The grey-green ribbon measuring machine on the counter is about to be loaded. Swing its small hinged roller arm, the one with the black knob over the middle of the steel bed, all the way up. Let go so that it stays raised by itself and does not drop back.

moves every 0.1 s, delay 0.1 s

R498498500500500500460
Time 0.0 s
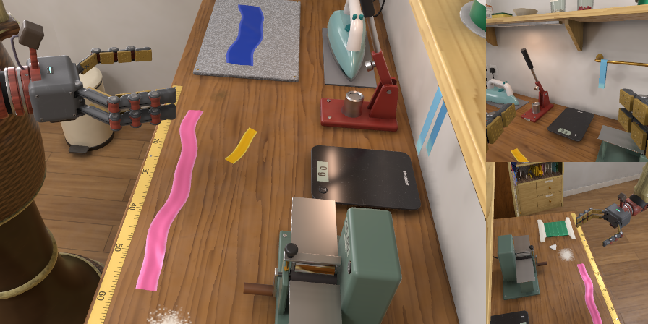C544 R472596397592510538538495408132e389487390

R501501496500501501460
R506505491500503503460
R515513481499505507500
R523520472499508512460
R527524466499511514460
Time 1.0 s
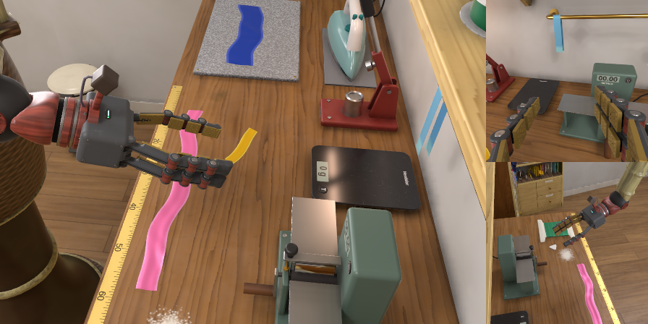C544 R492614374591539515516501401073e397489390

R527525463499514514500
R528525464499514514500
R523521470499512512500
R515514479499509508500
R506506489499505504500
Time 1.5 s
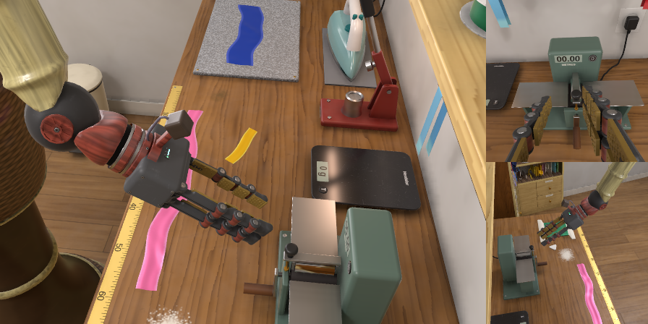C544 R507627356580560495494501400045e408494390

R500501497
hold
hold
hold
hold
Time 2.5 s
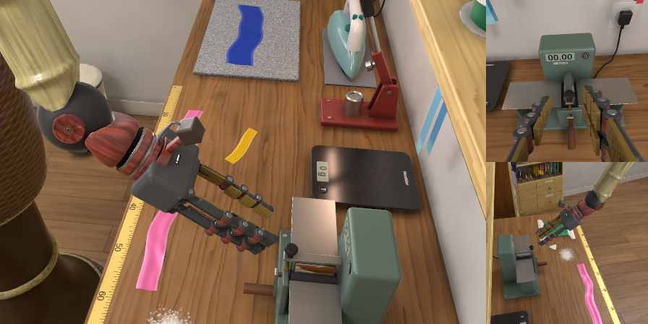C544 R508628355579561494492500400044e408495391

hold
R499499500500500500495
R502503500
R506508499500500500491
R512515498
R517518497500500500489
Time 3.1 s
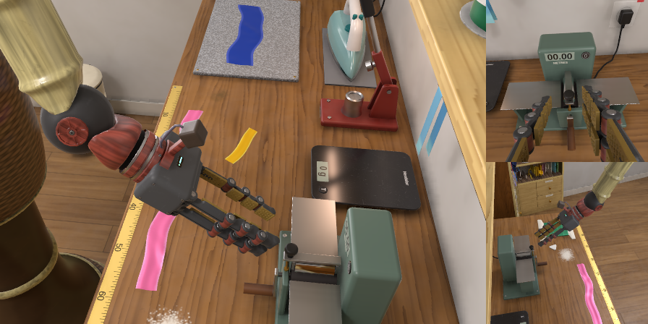C544 R510630355579561494492500400038e411498389

R518517497
R516513498500500500494
R510508499
R505504500
R501500499
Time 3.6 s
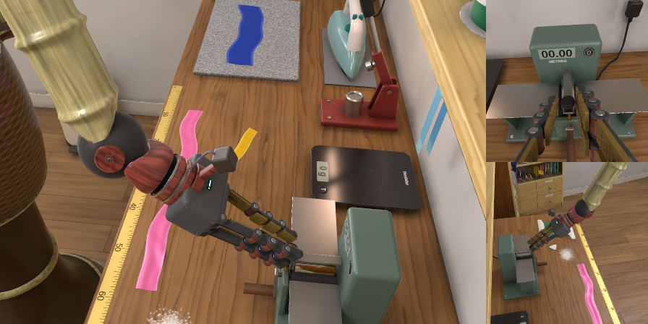C544 R518638354579561494492500400026e417505388

R499499500
hold
R499498501500500500486
hold
hold
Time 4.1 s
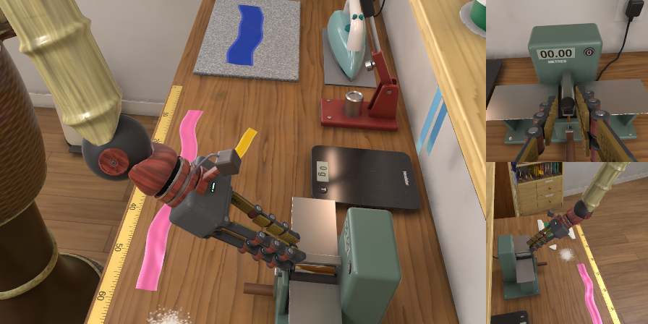C544 R519639354579561494492500400026e418505388

R498498500
hold
hold
hold
hold
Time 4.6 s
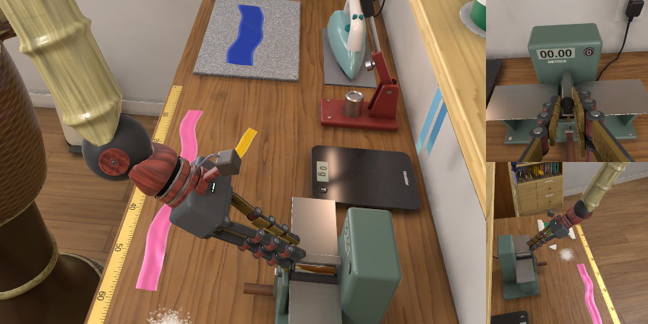C544 R518639353579561494492500400018e418505388

R498497501500500500494
R499494501
R501490500
R505482500500500501500
R510473500500500501500
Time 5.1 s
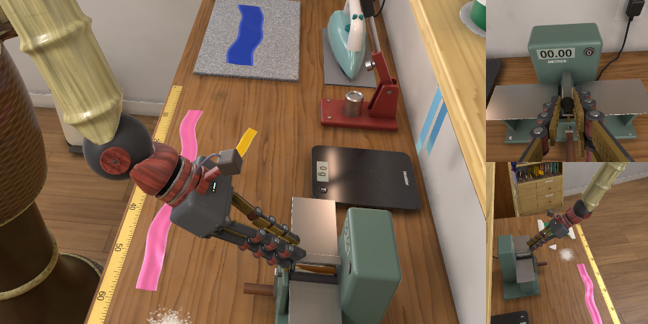C544 R519638353577563494492500400018e417504388

R516468499500500500500
R518476499501500501500
R522479499501500501500
R525482498501500501500
R524488499
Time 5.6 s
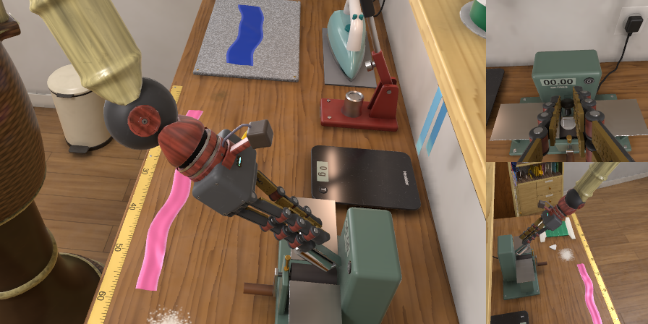C544 R526627353575566493492499400018e417499391

R522492499502500500500
R516496500
R510498501
hold
R503499501
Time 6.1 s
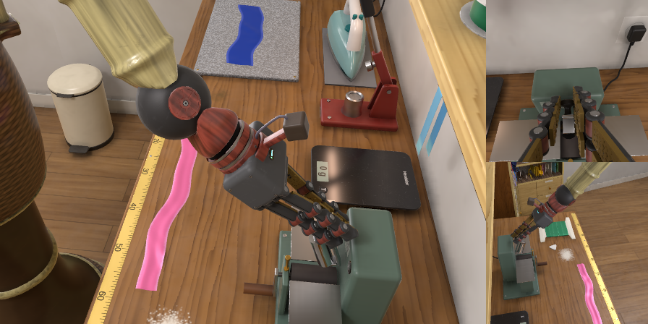C544 R534624352574567494492500400018e421499392

hold
hold
R503499501500500499510
hold
hold
hold
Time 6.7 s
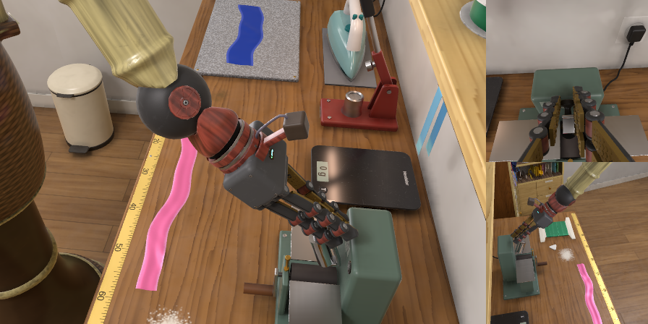C544 R534624352574567493492499400019e421500392

hold
hold
R493495501501500499526
R488491501
R480484502500500500540
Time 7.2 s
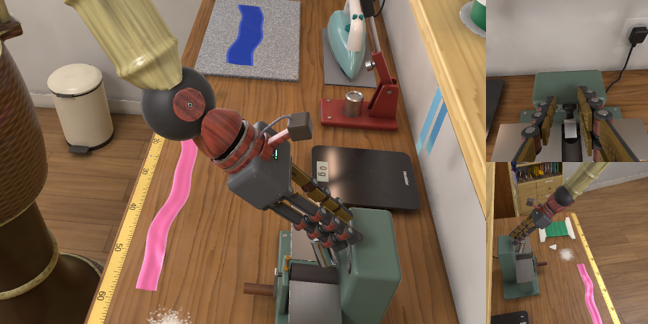C544 R534623352575566494492500400038e420498392

R472475503500500500540
R465468504500500500534
R462465504
R467470504
R476479503
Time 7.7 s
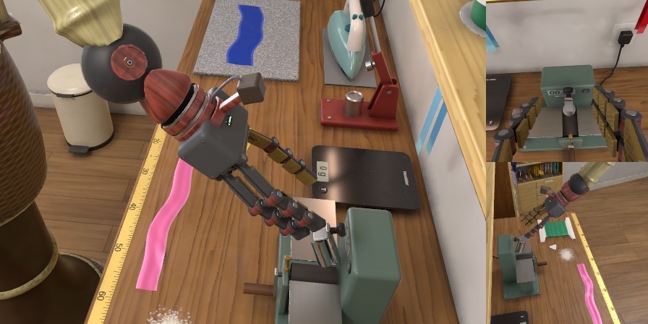C544 R519609353575566494492500400080e406485396

R487489502
hold
hold
hold
hold
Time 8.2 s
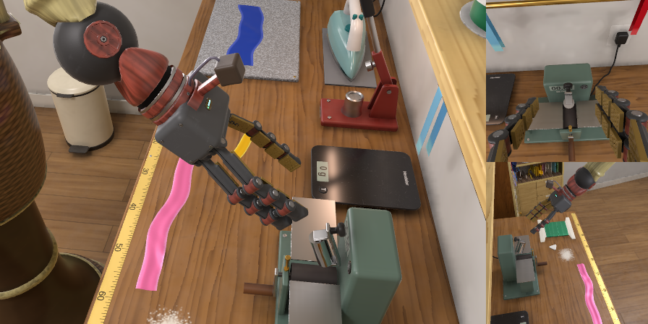C544 R516607354574567494492500400080e404483397

hold
hold
R497498501
hold
hold
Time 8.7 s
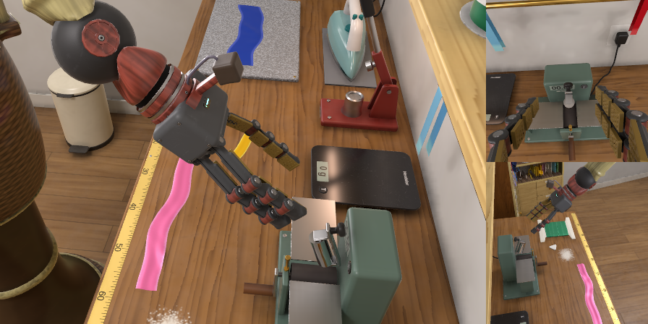C544 R516607354574567494492500400080e403482397

R498498500
hold
hold
hold
hold
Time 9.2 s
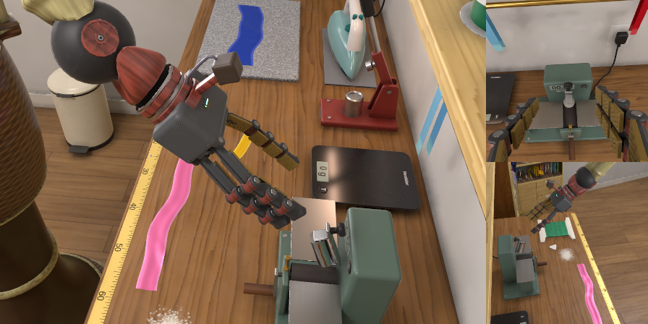C544 R515607354574567494492500400080e403482397

hold
hold
hold
hold
hold
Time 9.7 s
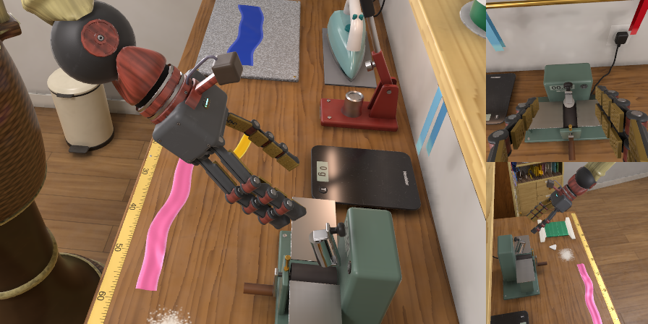C544 R515607354574567494492500400080e403482397

done
